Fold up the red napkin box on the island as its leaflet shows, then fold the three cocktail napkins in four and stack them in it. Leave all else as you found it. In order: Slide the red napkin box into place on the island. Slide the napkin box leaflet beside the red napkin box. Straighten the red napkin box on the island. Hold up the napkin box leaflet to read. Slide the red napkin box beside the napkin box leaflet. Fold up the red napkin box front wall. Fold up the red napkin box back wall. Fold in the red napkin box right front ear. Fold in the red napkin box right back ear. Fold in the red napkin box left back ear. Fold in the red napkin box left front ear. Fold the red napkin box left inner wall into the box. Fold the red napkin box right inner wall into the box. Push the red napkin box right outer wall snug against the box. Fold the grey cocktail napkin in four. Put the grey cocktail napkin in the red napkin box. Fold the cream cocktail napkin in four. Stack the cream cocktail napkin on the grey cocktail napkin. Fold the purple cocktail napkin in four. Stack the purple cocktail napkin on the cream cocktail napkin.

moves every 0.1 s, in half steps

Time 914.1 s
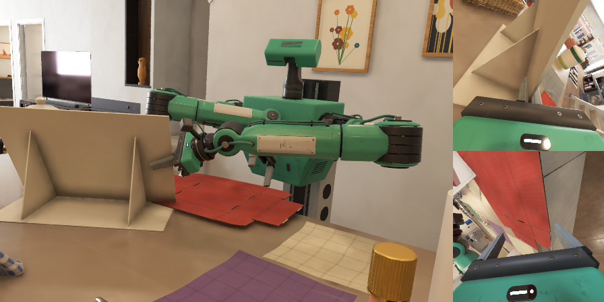C511 R529575538484570430550567555108e447527572 L456559486412541525500448585003e595531458

hold
hold
hold
hold
hold
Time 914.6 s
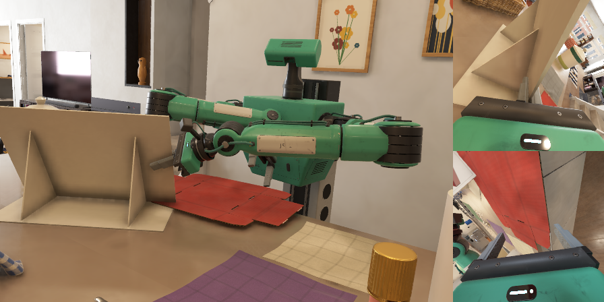C511 R529576538484570430550567555108e447527572 L456559486412541525500448585003e595531458

hold
hold
hold
hold
hold
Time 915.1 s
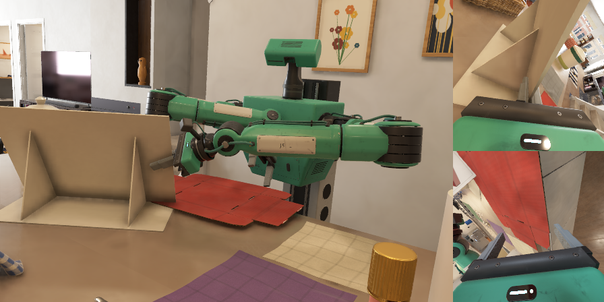C511 R529576538484570430550567555108e447527572 L456559486412541525500448585003e595531458

hold
hold
hold
hold
hold
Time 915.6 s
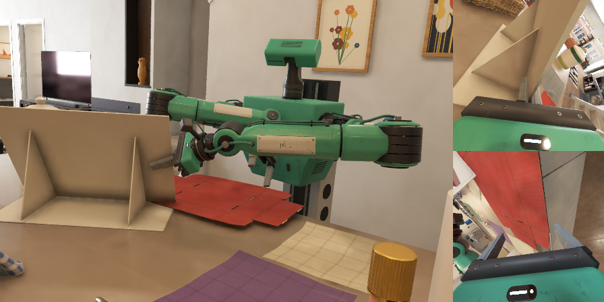C511 R529576538484570430550567555108e447527572 L456559486412541525500448585003e595531458

hold
hold
hold
hold
hold
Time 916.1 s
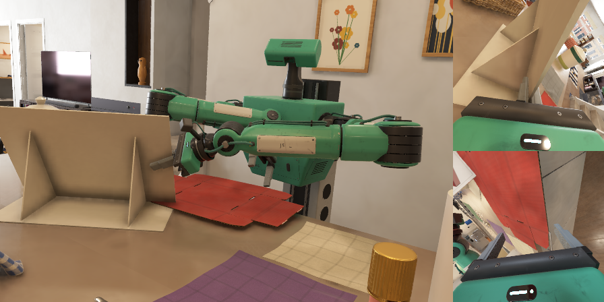C511 R529576538484570430550567555108e447527572 L456559486412541525500448585003e595530458

hold
hold
hold
hold
hold
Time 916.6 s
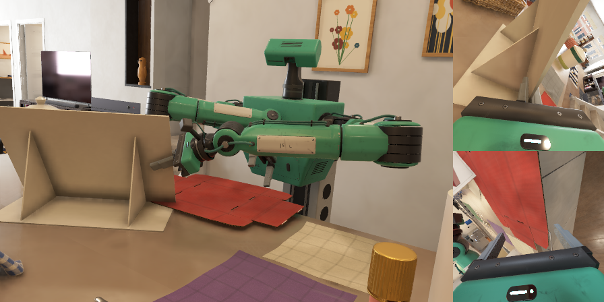C511 R529576538484570430550567555108e447527572 L456559486412541525500448585003e595530458

hold
hold
hold
hold
hold
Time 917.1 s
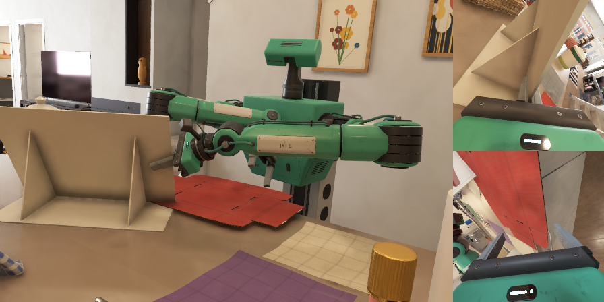C511 R529576538484570430550567555108e447527572 L456559486412541525500448585003e595530458

hold
hold
hold
hold
hold
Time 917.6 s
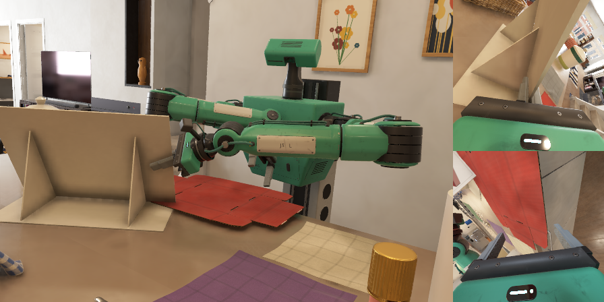C511 R529576538484570430550567555108e447527572 L456559486412541525500448585003e595530458

hold
hold
hold
hold
hold
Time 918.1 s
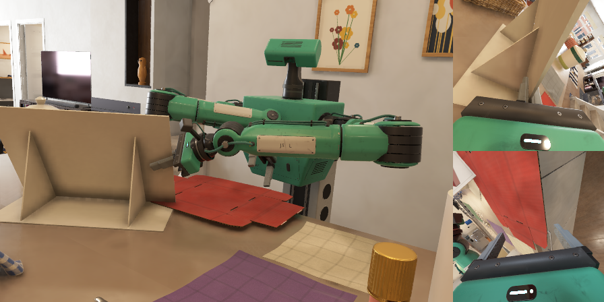C511 R529576538484570430550567555108e447527572 L456559486412541525500448585003e595530458

hold
hold
hold
hold
hold
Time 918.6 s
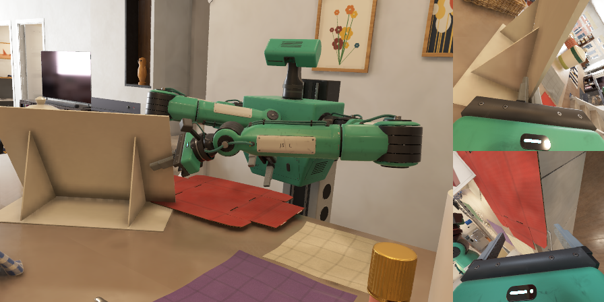C511 R529576538484570430550567555108e447527572 L456559486412541525500448585003e595530458

hold
hold
hold
hold
L499512504503498497500
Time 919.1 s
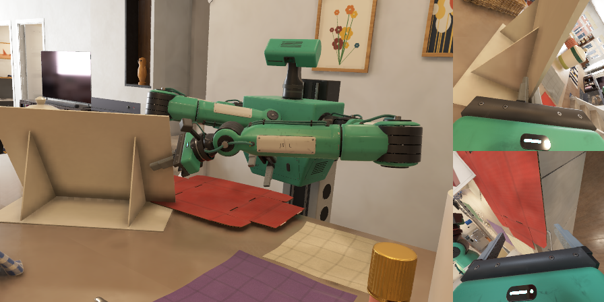C511 R529576538484570430550567555108e447527572 L456559486412541525500448585003e595530458

hold
hold
hold
hold
hold
